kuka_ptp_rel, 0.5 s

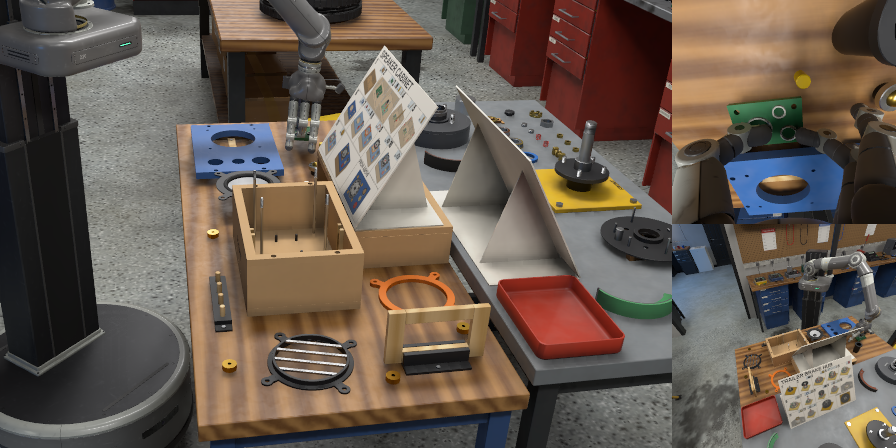R joints -77 70 -25 76 21 56 80, 355 536 853, -7 -8 -99, 57 -82 3, 28, tips 0 -27 158, 30 96 176, 0 24 160, -30 102 174. Torso joints 917. Base. Camera 1523 -1221 1694, -45 76 -47, 85 53 5

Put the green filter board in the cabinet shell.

PTP_REL {A1 4.67, A2 -12.88, A3 -1.41, A4 18.74, A5 1.94, A6 -6.61, A7 -10.58}
GRIP(13.3)
SET_torso({t1 -1.0})
